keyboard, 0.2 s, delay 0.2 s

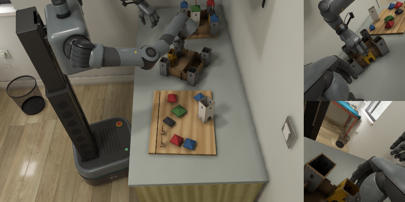R 25 1126 1305, -1 100 2, -87 -1 49, 27, tips 17 25 123, 25 69 124, 6 68 124, -14 43 56. L -105 1041 1468, 1 100 0, -86 0 51, 45, tips 17 -16 123, 26 -78 124, 6 -78 124, -15 -78 121. Base. Camera 1232, -6 77 64, 100 8 0

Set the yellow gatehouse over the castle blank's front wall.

R> f7 x15
